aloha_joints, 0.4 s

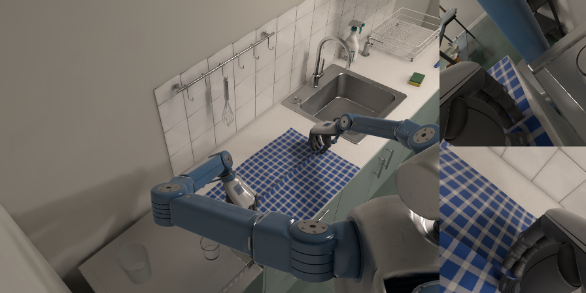R joints 76 0 -128 30 -38 25 145, 954 19 21, 0 0 -100, 73 69 0, 14, tips 21 47 176, 30 84 178, 6 81 178, -17 81 173, -39 82 155. L joints 61 58 -91 82 113 -79 -122, 566 427 22, 0 0 -100, 73 68 0, 16, tips 21 -47 177, 30 -86 179, 6 -83 178, -18 -78 173, -39 -83 155. Torso joints 624. Camera -367 419 1425, 70 5 -72, 1 -100 -6
[1.068, 1.020, -1.596, 1.427, 1.970, -1.377, -2.138, 0.12, 0.021, -0.047, 0.177, 0.030, -0.086, 0.179, 0.006, -0.083, 0.178, -0.018, -0.078, 0.173, -0.039, -0.083, 0.155, 1.326, 0.003, -2.242, 0.520, -0.659, 0.436, 2.522, 0.10, 0.021, 0.047, 0.176, 0.030, 0.084, 0.178, 0.006, 0.081, 0.178, -0.017, 0.081, 0.173, -0.039, 0.082, 0.155, 0.624]

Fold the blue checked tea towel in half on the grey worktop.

[1.065, 1.019, -1.596, 1.425, 1.966, -1.372, -2.141, 0.00, 0.021, -0.055, 0.177, 0.030, -0.075, 0.178, 0.006, -0.074, 0.178, -0.018, -0.070, 0.173, -0.039, -0.073, 0.155, 1.319, 0.001, -2.237, 0.513, -0.658, 0.437, 2.514, 0.00, 0.021, 0.054, 0.176, 0.030, 0.076, 0.178, 0.006, 0.073, 0.178, -0.017, 0.073, 0.173, -0.039, 0.073, 0.155, 0.623]
